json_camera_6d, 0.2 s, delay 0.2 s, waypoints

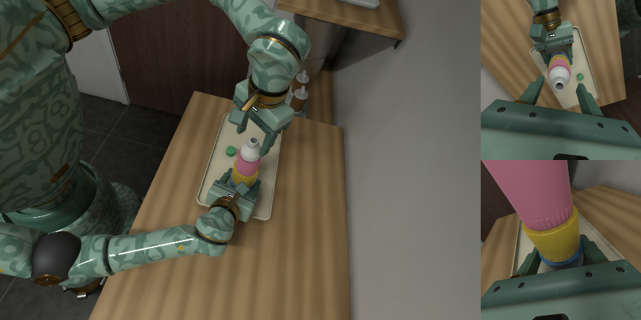R 8 52 700, 32 -49 81, 91 40 -12, 72. L 27 -45 555, -14 55 82, -65 -68 34, 63. Base. Camera 643, 14 -55 -82
{"right": {"position": [0.008, 0.052, 0.700], "rotation": [0.263, -0.778, -0.571, 0.909, 0.397, -0.122], "gripper": 0.072}, "left": {"position": [0.027, -0.045, 0.555], "rotation": [-0.748, 0.484, -0.454, -0.648, -0.679, 0.344], "gripper": 0.063}, "base": [0.000, 0.000, 0.000]}

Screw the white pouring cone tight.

{"right": {"position": [0.009, 0.052, 0.701], "rotation": [0.259, -0.778, -0.572, 0.915, 0.387, -0.112], "gripper": 0.063}, "left": {"position": [0.027, -0.041, 0.562], "rotation": [0.082, 0.835, -0.545, -0.986, -0.010, -0.164], "gripper": 0.063}, "base": [0.000, 0.000, -0.001]}
